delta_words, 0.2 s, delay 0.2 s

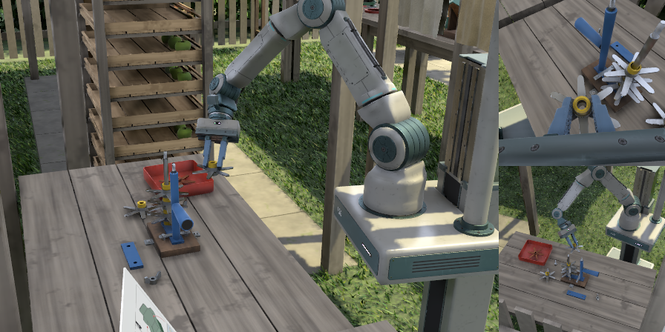R -90 617 1529, -12 71 -69, -98 0 17, 27. Camera 791, 0 38 93, 100 -1 0

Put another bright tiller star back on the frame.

R left 42 up 87 near 21 tipaway 0 close 10
